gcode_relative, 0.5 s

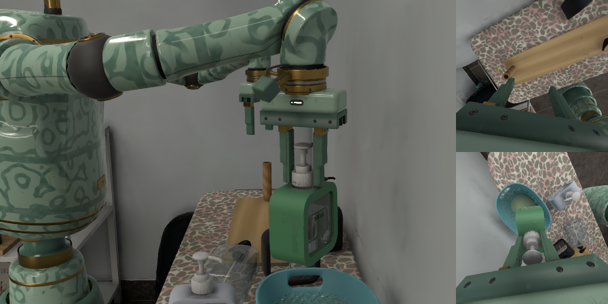R 595 -462 1049, 1 2 -100, -92 40 0, 34. L 518 221 992, 0 0 -100, -59 -81 0, 70. Base. Camera 553 -1241 1260, -8 97 -22, 100 8 -3

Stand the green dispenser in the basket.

T1 G91 G1 X1.6 Y-9.2 Z-35.5 A0.5 B-0.2 C3.0 S22.7
